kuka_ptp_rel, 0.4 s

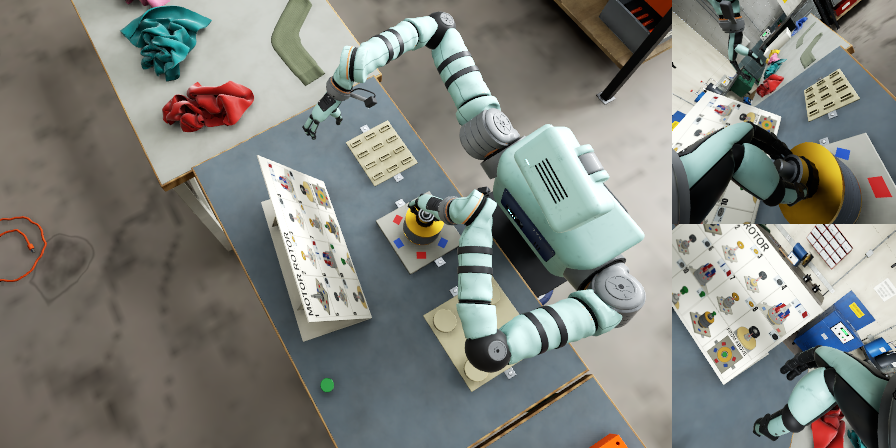R joints 133 128 -101 116 120 -84 39, 424 -475 201, 0 0 -100, 100 0 0, 63, tips 13 1 105, 18 77 106, 3 77 106. L joints 108 19 -61 119 96 -97 93, 310 -160 143, -1 -2 -100, -50 87 -1, 34, tips 12 -13 105, 18 -59 106, 3 -60 106. Torso joints 158. Base. Camera 686 130 1279, -14 -31 -94, -87 49 -4

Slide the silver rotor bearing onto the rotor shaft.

R: GRIP(62.3)
L: PTP_REL {A1 0.25, A2 0.16, A3 0.25, A4 -0.15, A5 0.42, A6 0.00, A7 -0.18}
L: GRIP(40.6)
L: SET_thumb({thumb_x 0.6, thumb_y 4.3, thumb_z 0.1})
L: SET_index({index_x -0.1, index_y -5.8, index_z 0.4})
L: SET_middle({middle_x 0.1, middle_y -4.7, middle_z 0.5})
